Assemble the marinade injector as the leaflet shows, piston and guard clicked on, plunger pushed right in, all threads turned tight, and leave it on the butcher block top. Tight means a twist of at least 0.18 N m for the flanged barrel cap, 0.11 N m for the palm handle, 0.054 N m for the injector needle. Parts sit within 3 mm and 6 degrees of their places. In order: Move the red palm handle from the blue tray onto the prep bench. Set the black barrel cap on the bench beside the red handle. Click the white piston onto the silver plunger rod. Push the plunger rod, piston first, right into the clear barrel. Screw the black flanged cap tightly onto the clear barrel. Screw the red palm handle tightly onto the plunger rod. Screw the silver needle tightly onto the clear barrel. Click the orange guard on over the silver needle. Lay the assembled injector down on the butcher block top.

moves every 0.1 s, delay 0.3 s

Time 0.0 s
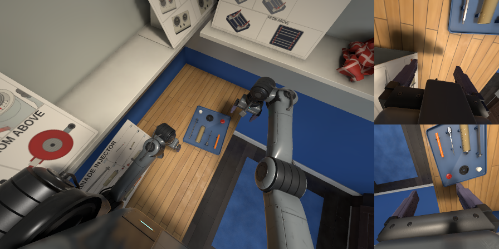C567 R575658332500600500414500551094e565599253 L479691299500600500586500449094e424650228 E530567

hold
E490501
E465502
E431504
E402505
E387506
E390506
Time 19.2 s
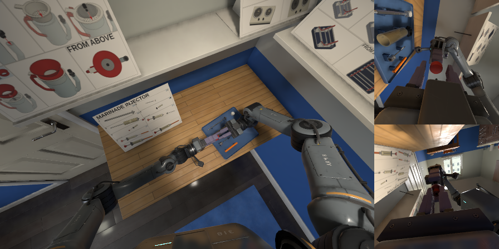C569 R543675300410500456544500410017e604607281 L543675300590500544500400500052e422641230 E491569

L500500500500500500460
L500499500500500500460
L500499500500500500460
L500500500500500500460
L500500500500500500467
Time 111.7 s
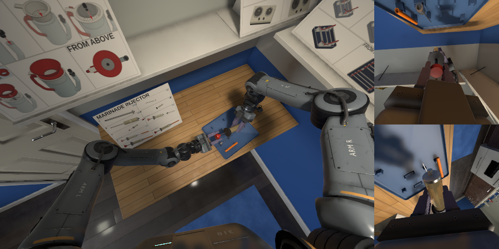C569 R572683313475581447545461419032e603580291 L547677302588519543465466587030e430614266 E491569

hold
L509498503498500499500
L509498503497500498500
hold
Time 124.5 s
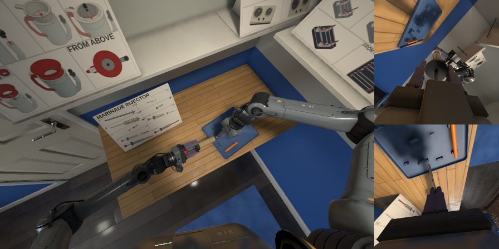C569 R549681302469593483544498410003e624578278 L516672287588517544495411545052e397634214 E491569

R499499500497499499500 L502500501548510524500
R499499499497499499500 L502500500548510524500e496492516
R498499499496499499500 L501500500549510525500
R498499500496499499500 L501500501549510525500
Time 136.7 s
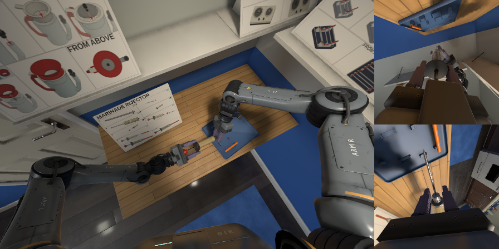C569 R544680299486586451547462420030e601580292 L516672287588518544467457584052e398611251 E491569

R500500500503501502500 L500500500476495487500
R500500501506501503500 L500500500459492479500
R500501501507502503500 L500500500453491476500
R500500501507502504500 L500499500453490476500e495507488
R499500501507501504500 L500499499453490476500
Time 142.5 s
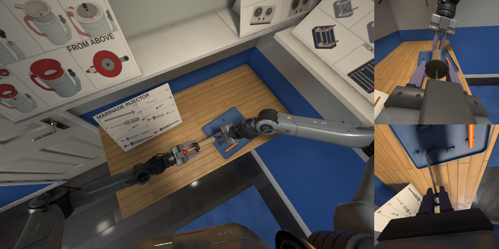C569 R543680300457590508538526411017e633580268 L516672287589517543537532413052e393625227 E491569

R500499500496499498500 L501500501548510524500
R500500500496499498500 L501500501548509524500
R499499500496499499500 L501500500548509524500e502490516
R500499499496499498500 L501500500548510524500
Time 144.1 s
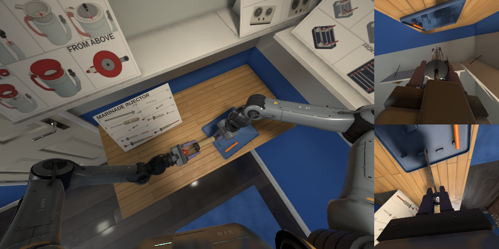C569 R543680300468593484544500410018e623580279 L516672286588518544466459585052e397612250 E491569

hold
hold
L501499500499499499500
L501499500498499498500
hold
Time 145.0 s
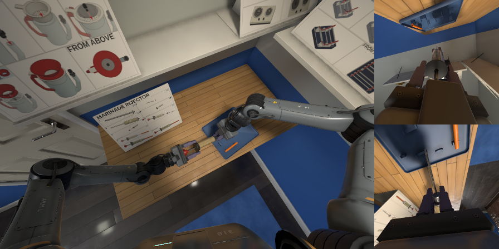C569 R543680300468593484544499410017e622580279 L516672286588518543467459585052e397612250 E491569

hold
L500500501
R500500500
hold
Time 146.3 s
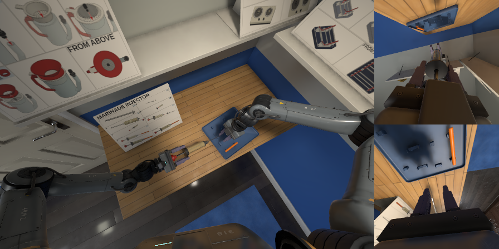C569 R555684301473595485548500412032e626579276 L500671279588518544465461585052e385607241 E491569

R525517491502497497500 L500500500455491477500
R523519492502497496500 L500500500455491477500
R515520495502497497500 L500499500455491477500e498504492
R508521497501498498500e496506503 L499499500455491477500
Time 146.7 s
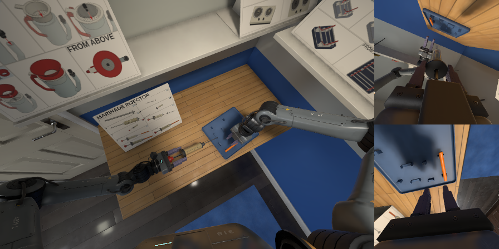C569 R567691297478597487552500414032e631580271 L498672278588518543453530583052e382608235 E491569

R503515499501499499500e495503505 L500499500459491479500
R501508500e497504502 L500499500464492482500
R501504500e499501501 L501500500475495487500
Re499501501 L500500501487498493500
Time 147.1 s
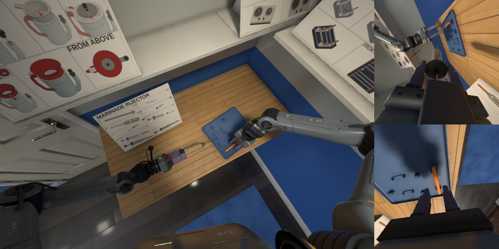C569 R574700294483598488555500417032e631582270 L498672278588518543466588534052e381610231 E491569

L500499501494499497500
hold
L500500499500500499500
hold
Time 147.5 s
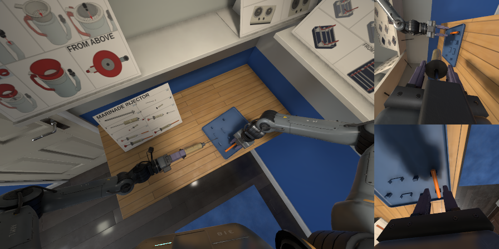C569 R575702295483598489556500417032e630583270 L498672278588518543483598494051e381611229 E491569

hold
hold
R497516498
R495531497
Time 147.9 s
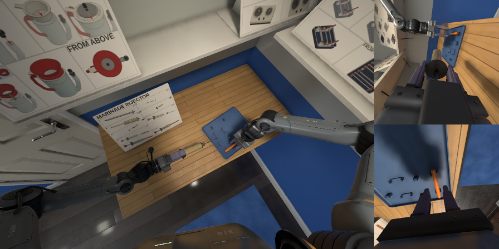C569 R575702294483598489556500417032e630583270 L498672278588518543484598492051e381611229 E491569

R494530496500499500500 L499499500
R497519498 L500499501500500499500
R499509499
hold
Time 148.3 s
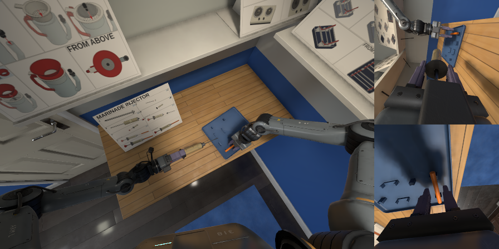C569 R573710293484598489556500417032e628587272 L498672278588518543484598492051e381611229 E491569

hold
R500500501500500500468
hold
R500500500
hold
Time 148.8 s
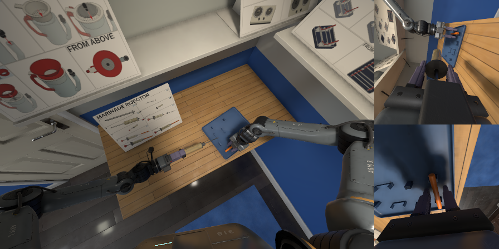C569 R572714293484598489556500417032e625590273 L498672278588518543484598492051e381611229 E491569

hold
hold
hold
hold
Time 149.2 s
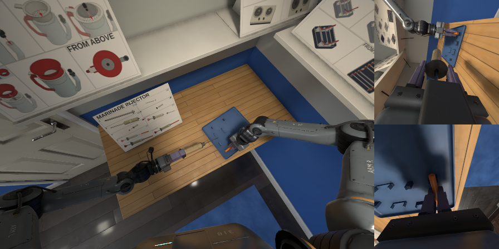C569 R573714293484598489556500417011e625590273 L498672278588518543484598492051e381611229 E491569

R498478502499502501500
R495457507498503503500
R488454518497505506500 L501499500
R480462526495507508500e498485507
R478469530495506507500
R480475529496505506500
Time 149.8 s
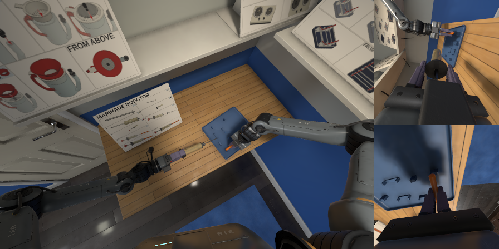C569 R572705294481598488554500416011e629585271 L498672278588518543484598492051e381611229 E491569

R487484519497504505500
R492492511498502503500
R497497504499501501500
R498499502
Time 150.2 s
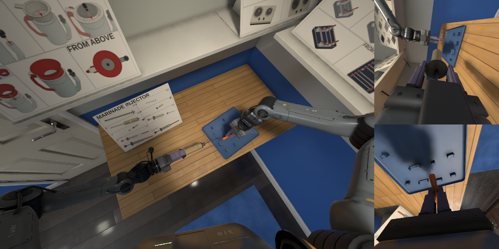C569 R562690308469594484545500411011e626580275 L498672278588518543484598492051e381611229 E491569

hold
R500500500
hold
hold
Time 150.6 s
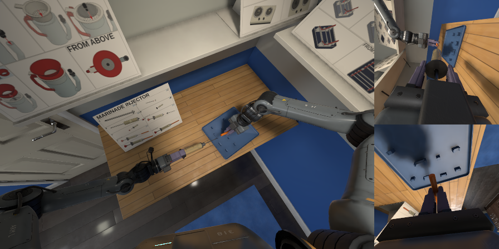C569 R561688309467593483544499410011e625580276 L498672278588518543484598492051e381611229 E491569

R496498493500501500500
R492497487500502500500
R491497488
R492498494
R493498497
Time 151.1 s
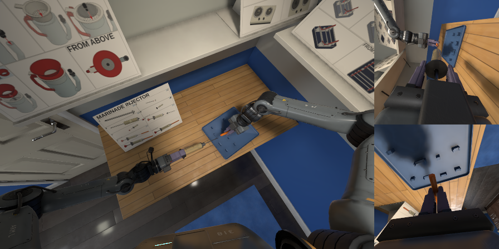C569 R560688308467593484543500410011e626580276 L498672278588518543484598492051e381611229 E491569

R494499497
hold
R499500500
hold
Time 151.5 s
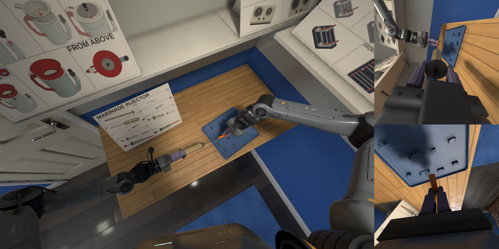C569 R556687305467593484542500409011e626581275 L498672278588518543484598492051e381611229 E491569

hold
R495498497 L505501503
R489497495 L511502505
R487497494 L514502506
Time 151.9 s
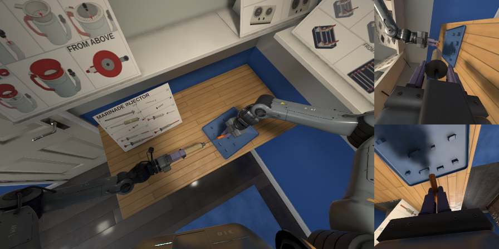C569 R556687304467593484542500409011e626581275 L498672278588518543484598492051e381611229 E491569

R487498494 L513502507
R487498494 L513501507
R487497494 L512501506
R491498496 L509501504
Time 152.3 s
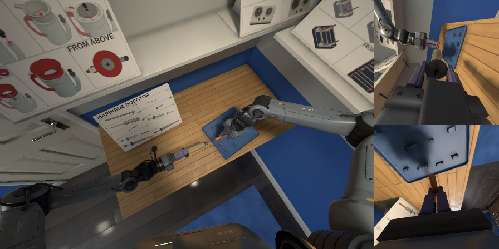C569 R551686302467593484542499409011e625581276 L503673280588518543484598492051e384614231 E491569

R494499497 L505501503
R495499498e497498503 L504500502
R496499498e497498503 L504500502
R494498498e498499502 L505500503
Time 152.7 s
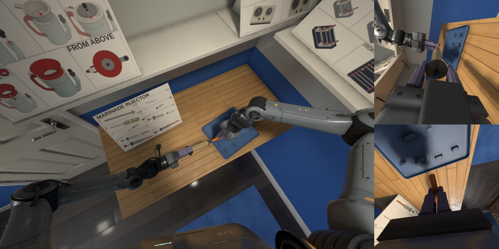C569 R547685300467593484542500409011e624582277 L508674282588518543484598492051e387616233 E491569

R493498497 L506500503
R492498497 L507499503
hold
hold
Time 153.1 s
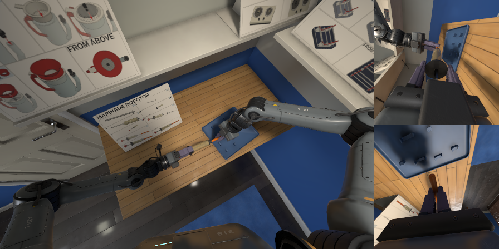C569 R546685300468593485542499409011e623581278 L508674283589517543485598492051e388617234 E491569

R494499498 L504498502
R497499499 L502498501
R499500500 L500498500
R502500501 L499498500
L498499500
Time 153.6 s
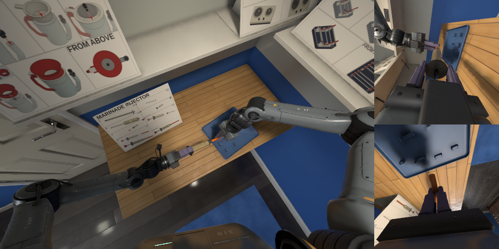C569 R546685300467593484542499409011e623581278 L508674282588518543484598492051e388617233 E491569

R503501501500500500500 L498499500
R502501501
hold
hold
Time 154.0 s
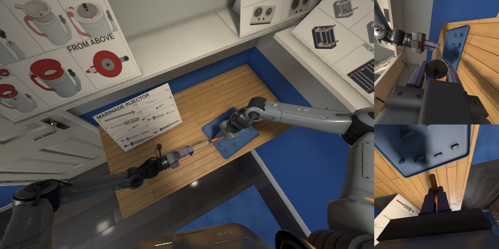C569 R546685300466593484542499409011e623581278 L508674282588518543484598492051e388617233 E491569

R502500501 L499499500
R501500500500500499540
R501500500500500499540 L499499500
R500500501500500500540
R500500501500500500540
R500500500500499500527
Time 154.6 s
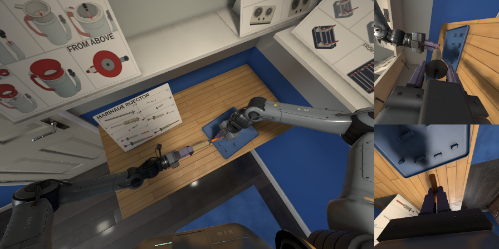C569 R546685300467593484542499409011e623581278 L508674282588518543484598492051e388617234 E491569

hold
hold
hold
hold
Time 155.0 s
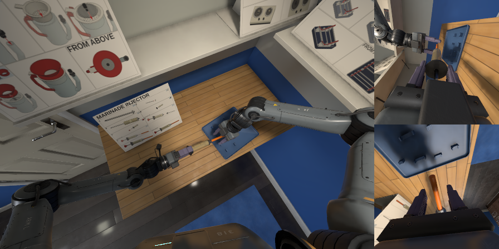C569 R546685300467593483542499409051e623581278 L508674282588518543484598492051e388617233 E491569

hold
R482496492 L500500500519504509500
R465492484 L500500500539508519500e502494511
R458491482500499501500 L499499500545509522500
R459491482 L500499500545509521500
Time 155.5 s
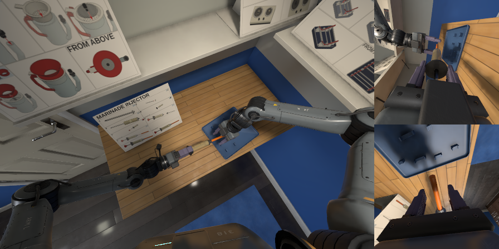C569 R545685300467593483542499409055e623581278 L508674282588518543482598496051e388617233 E491569

R459491481e477504515 L501499500545509521500e504495512
R461492483500499501500e477501515 L500500500545509522500
R477495490e484502509 L500499501545509522500
R493498496 L500499500542508520500
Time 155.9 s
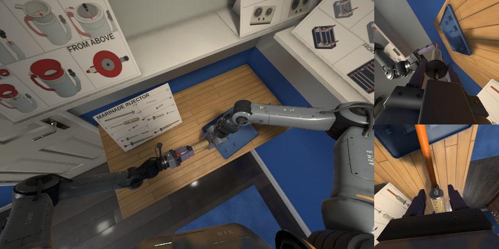C569 R527681291466593483543499410055e616584283 L508674282588518543457568560051e388614238 E491569

L501499500526505512500
L500500500509502504500
hold
R500500500500500500460
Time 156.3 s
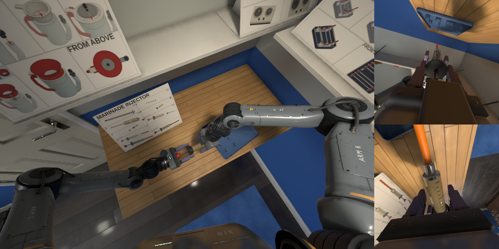C569 R519679288466592483544500410055e609584287 L508674282588518544455504589051e390612243 E491569

R500500500500500500460
R500500500500500500460
hold
R500500500500500500461
hold
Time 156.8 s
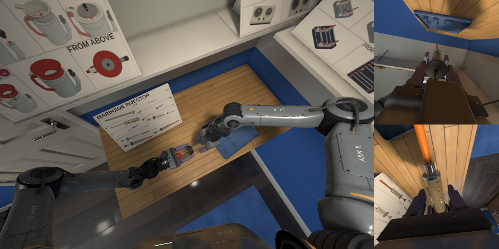C569 R519679288466592483544500410054e609584287 L508674282588518544456500590051e390611244 E491569

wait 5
L500500500500500500522
hold
hold
hold
L500500500
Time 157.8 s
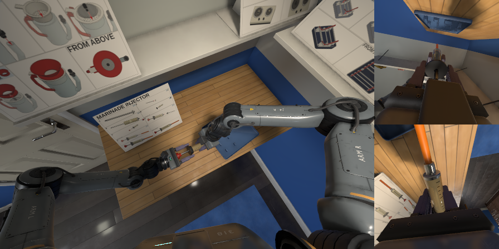C569 R519679288465592483544500410032e609584287 L508674282588518543456500590051e390611244 E491569

hold
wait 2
L484496492e485496484
L468490484e472488473
L463484481
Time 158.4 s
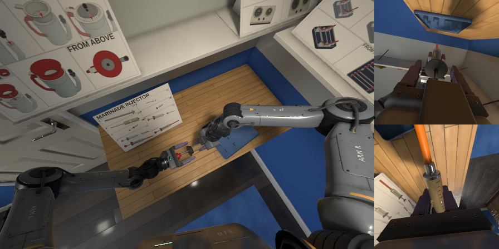C569 R519679288466592483544500410032e609584287 L508674282588518543456500590073e390611244 E491569

R500503500 L468477484
R496518497501500499500 L471473486e472476469
R490534490501500497500 L472471486e473474465
R481537482501500497500 L472470485e477471467
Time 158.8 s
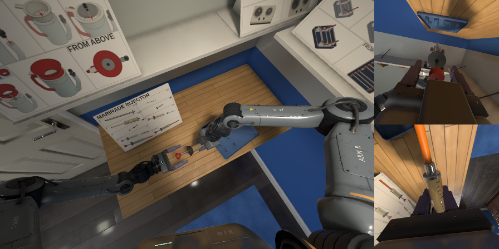C569 R519679288466592483544500410032e609584287 L497670277588518544456500590073e381606235 E491569

R475532478502500497500 L475471488e481471470
R473529475502500496500 L485483493e489482482
R473528475502501496500 L495495498
R476529477502501497500
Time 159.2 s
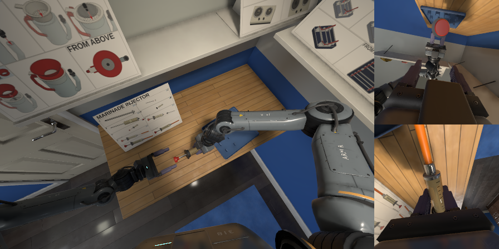C569 R514691284469594484544499410032e602592289 L484657271588518544455500590073e369594221 E491569

R478529479502500498500
R486525487
R494520495500500499500
R500514499500500499500
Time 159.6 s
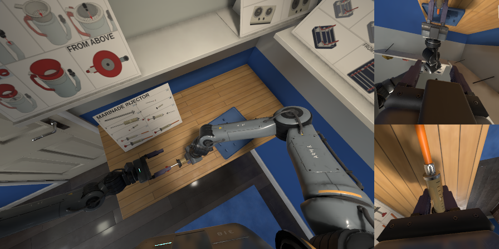C569 R501707271474596487543499410032e583606289 L480652269588518543456500590073e366589216 E491569

R500508500
R500504500
hold
hold
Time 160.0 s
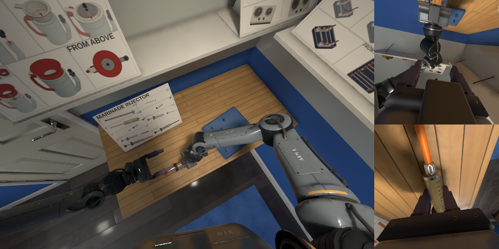C569 R498714269476596488543499410032e579610287 L480652269588518543456500590073e366589216 E491569

R500502500500500500524
hold
hold
hold
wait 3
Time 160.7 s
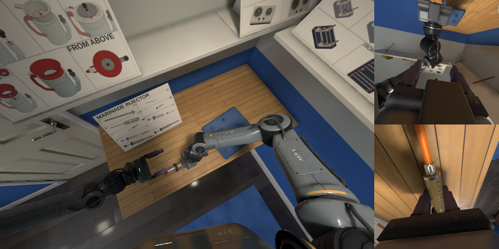C569 R498715269476596488544499410032e579610287 L480653269588518543456500590073e366589216 E491569

hold
R500489501e502492504
R500471501e505483509
R500458501e508478511
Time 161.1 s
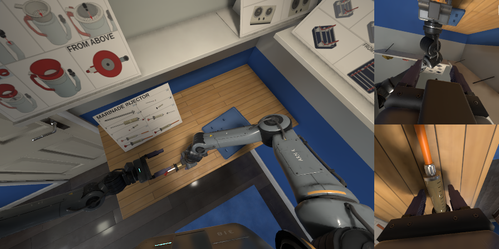C569 R498715269476596488544499410056e579610287 L480652269588518543456500590073e366589216 E491569

R500455500500500500500e508478510
R500455499e506478509
R500456500e504477509
R500466500e502482507
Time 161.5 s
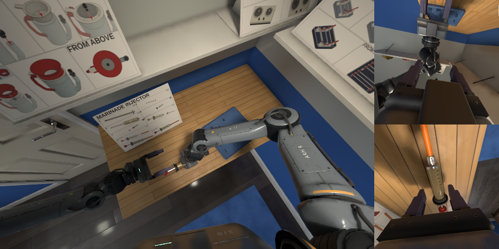C569 R498702269476596488543500410056e581604290 L480653269588518543456500590073e366589216 E491569

R500485500e500492503
Re500498501
R500501499
hold
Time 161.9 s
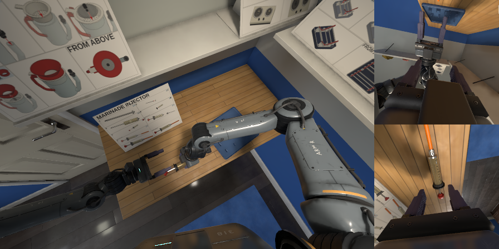C569 R498685269476596488543500410056e583595294 L480653269588518543456500590073e366589216 E491569

hold
R500500500
hold
hold
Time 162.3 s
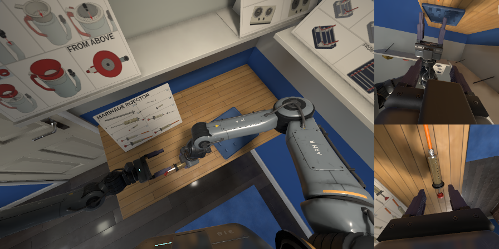C569 R498685269476596488544500410056e583595294 L480653269588518543456500590073e366589216 E491569

hold
hold
hold
hold
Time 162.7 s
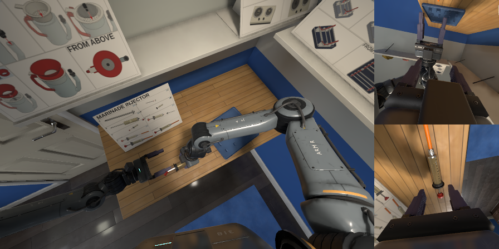C569 R498685269476596488544500410056e583595294 L480653269588518543456500590073e366589216 E491569

done
